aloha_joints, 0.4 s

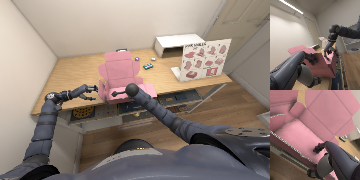R joints 21 8 -43 107 -3 -97 41, 475 -46 822, -11 -7 -99, 99 -1 -11, 62, tips 15 7 124, 24 82 125, 6 87 126, -10 40 66, -21 39 60. L joints 11 31 -3 89 105 -75 -59, 489 192 894, 1 -68 -74, -45 65 -61, 44, tips 15 -17 124, 24 -76 125, 6 -76 125, -10 -40 66, -22 -39 60. Torso joints 711. Base. Head -10 55. Camera 120 -12 1412, 57 -10 -81, -18 -98 0
[0.199, 0.541, -0.044, 1.549, 1.838, -1.304, -1.032, 0.46, 0.015, -0.017, 0.124, 0.024, -0.076, 0.125, 0.006, -0.076, 0.125, -0.010, -0.040, 0.066, -0.022, -0.039, 0.060, 0.366, 0.148, -0.747, 1.869, -0.054, -1.688, 0.713, 0.65, 0.015, 0.007, 0.124, 0.024, 0.082, 0.125, 0.006, 0.087, 0.126, -0.010, 0.040, 0.066, -0.021, 0.039, 0.060, 0.711, 0.000, 0.000, 0.000, -0.176, 0.951]

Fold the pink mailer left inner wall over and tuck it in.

[0.361, 0.499, -0.150, 1.447, 1.824, -1.442, -1.233, 0.47, 0.015, -0.017, 0.124, 0.025, -0.078, 0.125, 0.006, -0.076, 0.125, -0.010, -0.040, 0.067, -0.021, -0.039, 0.060, 0.372, 0.143, -0.746, 1.836, -0.028, -1.704, 0.704, 0.65, 0.015, 0.007, 0.124, 0.023, 0.084, 0.126, 0.007, 0.087, 0.125, -0.010, 0.040, 0.066, -0.021, 0.039, 0.060, 0.710, 0.000, 0.000, 0.000, -0.176, 0.951]
